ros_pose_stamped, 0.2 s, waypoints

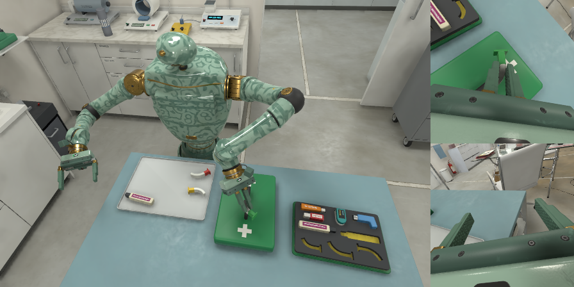R 617 -312 163, 88 41 -23, 42 -91 0, 110. L 616 321 134, 52 43 -74, 64 -77 0, 13. Base. Camera 1087 321 931, -68 -14 -72, -16 99 -4
right_pose: {position: {x: 0.6166, y: -0.3117, z: 0.1627}, orientation: {x: -0.765, y: -0.169, z: -0.607, w: 0.135}}
right_gripper: {position: 0.1100}
left_pose: {position: {x: 0.6163, y: 0.3212, z: 0.1336}, orientation: {x: -0.878, y: -0.315, z: -0.340, w: 0.121}}
left_gripper: {position: 0.0127}
base: {forward: 0.0000, left: 0.0000, turn_left: 0.000}

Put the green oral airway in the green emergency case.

right_pose: {position: {x: 0.6165, y: -0.3118, z: 0.1624}, orientation: {x: -0.765, y: -0.169, z: -0.607, w: 0.135}}
left_pose: {position: {x: 0.6320, y: 0.3856, z: 0.1332}, orientation: {x: -0.853, y: -0.374, z: -0.332, w: 0.149}}
left_gripper: {position: 0.0000}
base: {forward: 0.0000, left: -0.0002, turn_left: 0.000}
